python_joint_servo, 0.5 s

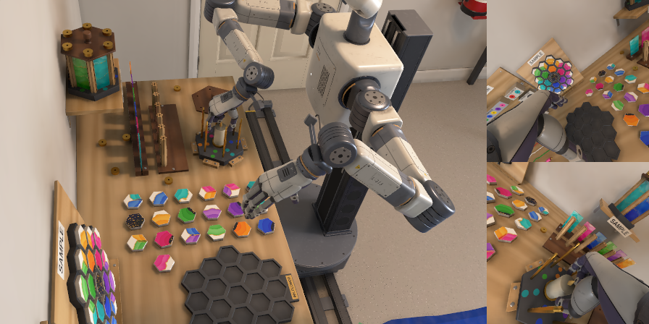R joints 95 15 -98 120 56 -93 109, 443 31 89, 0 0 -100, 100 -3 0, 30, tips 15 16 124, 15 78 125, 7 43 74, -10 41 66, -22 39 60. L joints 88 93 -52 105 92 -89 13, 429 499 308, 0 0 -100, -100 0 0, 96, tips 15 12 123, 21 -106 124, 4 -106 125, -13 -107 122, -28 -104 102. Torso joints 624. Base. Camera 732 1134 1197, -22 -64 -74, -97 21 11
right.servo_j([1.660, 0.255, -1.717, 2.100, 0.971, -1.623, 1.898])
right.gripper.move(0.030)
right.move_thumb(0.015, 0.016, 0.124)
right.move_index(0.015, 0.078, 0.125)
right.move_middle(0.007, 0.043, 0.074)
right.move_ring(-0.010, 0.041, 0.066)
right.move_little(-0.022, 0.039, 0.060)
left.servo_j([1.538, 1.622, -0.905, 1.835, 1.599, -1.551, 0.223])
left.gripper.move(0.096)
left.move_thumb(0.015, 0.012, 0.123)
left.move_index(0.021, -0.106, 0.124)
left.move_middle(0.004, -0.106, 0.125)
left.move_ring(-0.013, -0.107, 0.122)
left.move_little(-0.028, -0.104, 0.102)
torso.move(0.624)
base.move(0.000, 0.000, 0.000)

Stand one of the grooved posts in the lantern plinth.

right.servo_j([1.783, 0.270, -1.575, 2.085, 1.153, -1.684, 1.819])
right.gripper.move(0.020)
right.move_thumb(0.015, 0.020, 0.124)
right.move_index(0.016, 0.074, 0.125)
right.move_ring(-0.010, 0.040, 0.065)
right.move_little(-0.021, 0.039, 0.060)
left.servo_j([1.535, 1.625, -0.909, 1.837, 1.599, -1.544, 0.223])
torso.move(0.626)
